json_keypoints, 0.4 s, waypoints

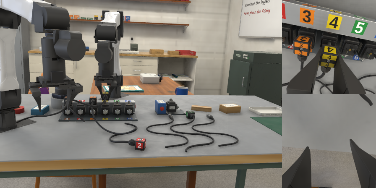R 304 -291 119, 1 1 -100, 50 86 2, 74. L 239 13 89, -1 0 -100, 75 66 -1, 27. Camera 904 -769 331, -52 82 -22, 84 54 4
{"right": {"points": [302.9, -293.0, 239.2, 280.6, -332.0, 118.3, 328.1, -250.7, 120.1]}, "left": {"points": [239.4, 13.8, 208.8, 256.5, 28.7, 88.6, 220.9, -2.4, 89.0]}}

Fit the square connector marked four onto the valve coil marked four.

{"right": {"points": [302.7, -293.0, 239.1, 280.5, -332.0, 118.3, 328.1, -250.7, 120.0]}, "left": {"points": [239.1, 14.3, 202.7, 252.2, 26.2, 82.5, 224.2, 1.7, 82.8]}}
